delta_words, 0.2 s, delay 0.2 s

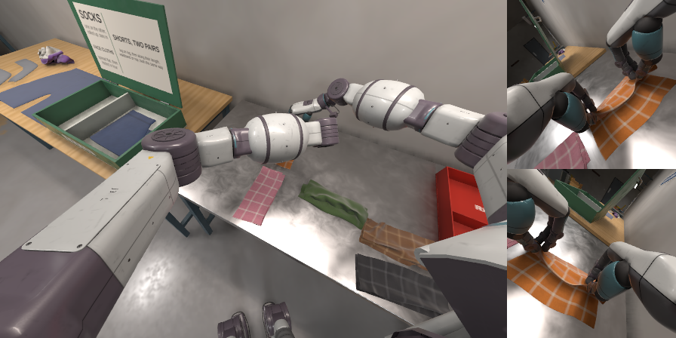R 198 600 676, -13 99 4, -93 -13 34, 0, tips 20 54 151, 30 67 154, 6 66 153. L 129 601 537, -11 99 10, 74 14 -66, 0, tips 23 -53 151, 30 -72 154, 6 -69 152. Base. Head -14 54. Camera 672, 0 81 58, 100 0 0

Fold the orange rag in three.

R right 20 down 13 near 10 tipleft 2t505526488i499480491m501492496 L right 21 down 13 near 11 tipaway 1 tipleft 1t503476489i499519492m500506497 E501500
